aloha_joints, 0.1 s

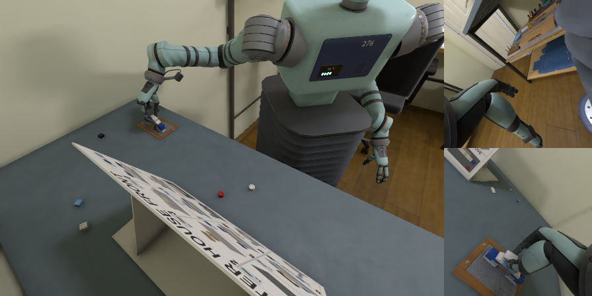R joints -50 14 76 125 95 -84 23, 31 -601 861, 1 0 -100, 67 -74 1, 5, tips 12 27 104, 13 50 105, 6 38 53. L joints -42 14 -13 120 5 -33 21, 174 250 571, -1 0 -100, -100 0 1, 81, tips 13 10 103, 18 -89 104, 3 -90 105. Torso joints 176. Base. Camera 692 -418 1286, -73 6 -68, 12 99 -4
[-0.737, 0.244, -0.223, 2.094, 0.092, -0.573, 0.358, 1.00, 0.013, 0.010, 0.103, 0.018, -0.089, 0.104, 0.003, -0.090, 0.105, -0.869, 0.252, 1.334, 2.188, 1.656, -1.469, 0.394, 0.06, 0.012, 0.027, 0.104, 0.013, 0.050, 0.105, 0.006, 0.038, 0.053, 0.176, 0.000, 0.000, 0.000]

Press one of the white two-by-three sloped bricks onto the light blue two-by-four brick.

[-0.737, 0.244, -0.223, 2.094, 0.092, -0.573, 0.358, 1.00, 0.013, 0.010, 0.103, 0.018, -0.089, 0.104, 0.003, -0.090, 0.105, -0.860, 0.246, 1.325, 2.183, 1.641, -1.465, 0.386, 0.00, 0.014, 0.040, 0.099, 0.015, 0.037, 0.100, 0.006, 0.038, 0.053, 0.176, 0.000, 0.000, 0.000]
